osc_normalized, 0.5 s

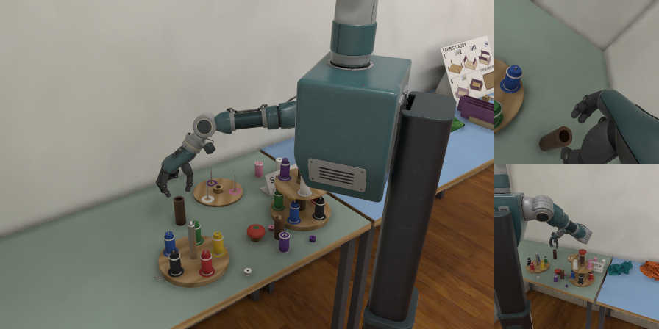R 576 -189 126, -1 0 -100, 71 71 0, 46, tips 15 16 124, 24 78 125, 6 78 125, -10 40 66, -21 39 59. Base. Camera -110 793 885, 36 -79 -50, -91 -41 -1

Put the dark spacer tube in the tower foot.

[0.004, 0.002, -0.156, 0.000, 0.000, 0.000, 0.03, 0.000, 0.000, 0.000, 0.000, 0.000, 0.000, 0.000, 0.000, 0.000, 0.000, 0.000, 0.000, 0.000, 0.000, 0.000, 0.000, 0.000, 0.000]
